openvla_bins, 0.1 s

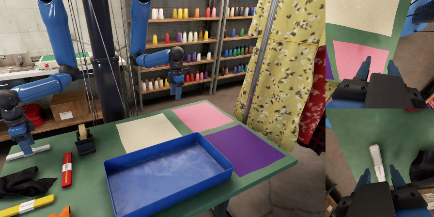R -569 163 765, 1 87 49, 45 43 -78, 56. L 72 -77 1006, 1 87 49, -42 -44 79, 50. Base. Camera 548, -1 -87 -49

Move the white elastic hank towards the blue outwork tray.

128 131 129 128 128 128 152 128 128 128 128 128 128 136 128 128 128
